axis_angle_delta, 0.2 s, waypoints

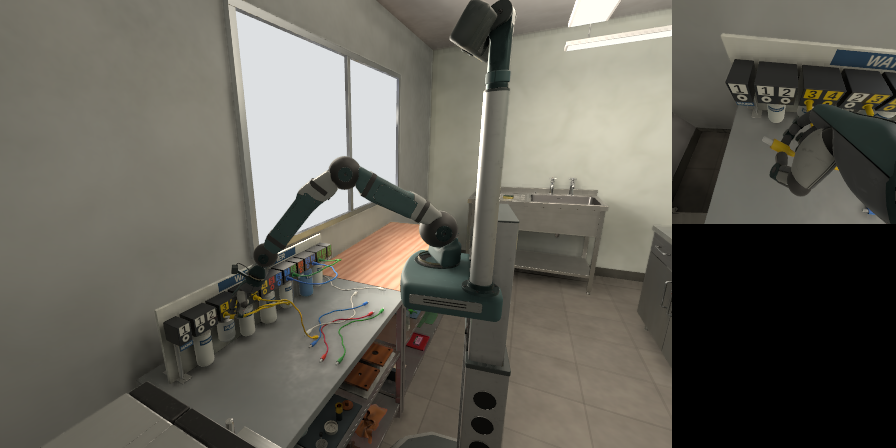R 649 283 226, -7 57 -82, 80 -46 -38, 1, tips 17 35 106, 21 57 107, 7 45 63. Base. Camera -1 1002 768, 36 -90 -25, -93 -37 -4

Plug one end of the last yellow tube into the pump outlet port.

position: 1.6 -3.2 0.2; rotation: 0.25 0.27 -0.93 9.1; gripper: 0.0; thumb: 0.1 0.9 -0.4; index: 0.0 -0.9 -0.5; middle: 0.0 0.0 0.0
base: 0.0 0.0 0.0
